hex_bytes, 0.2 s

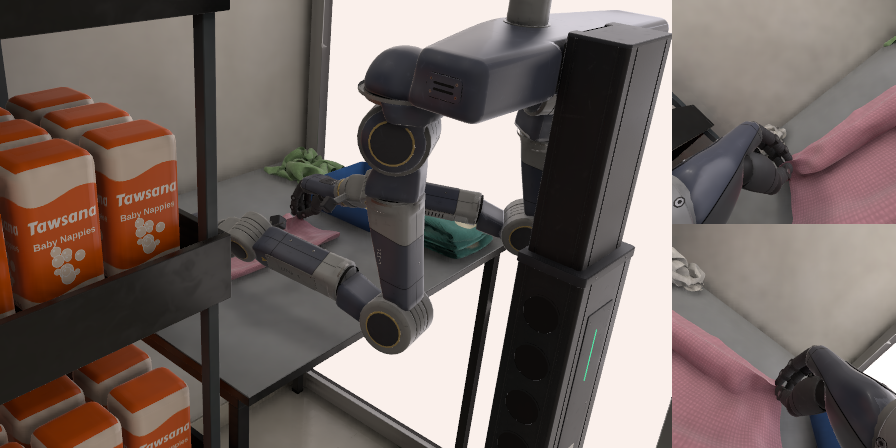R -38 724 1535, -36 87 34, -64 -50 59, 0, tips 17 46 122, 22 58 126, 4 53 124, -13 51 121, -27 53 109. L -243 725 1328, -34 87 36, 60 50 -63, 0, tips 16 -44 122, 21 -58 125, 4 -57 124, -13 -53 122, -28 -55 109. Base. Camera 1560, 2 44 90, 100 -6 0

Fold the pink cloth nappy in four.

7FA80680A849805803FFF8008008008008008008008008008008008008008008008027FC80B7CC7FE801FFD800800800800800800800800800800800800800800800800800800
